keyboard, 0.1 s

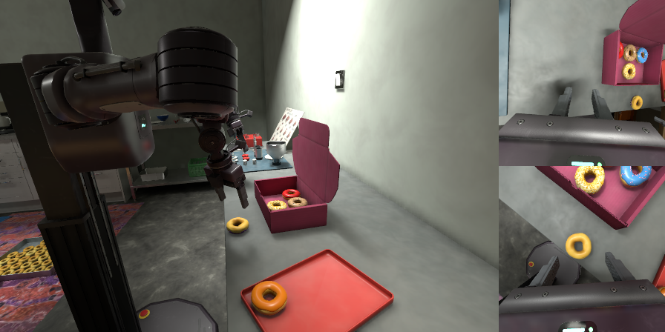R -68 315 643, 17 96 20, 78 0 -63, 82. L -33 262 1053, 35 87 -34, 10 -39 -91, 35. Base. Camera 431, -2 31 95, 100 6 0

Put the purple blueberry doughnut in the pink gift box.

R> f13 w3 q1 z2
